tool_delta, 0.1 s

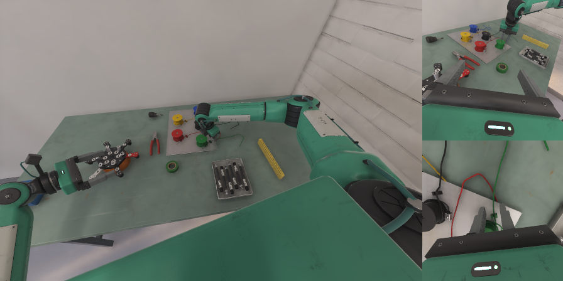R 10 603 524, 20 97 17, 64 0 -77, 28. L -388 452 268, 69 30 66, 70 -1 -72, 110. Base. Head -20 50. Camera 641, 0 77 64, 100 0 0

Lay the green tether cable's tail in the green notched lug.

R500500500500500500472 L500500500500500500500 B500500500 E501500
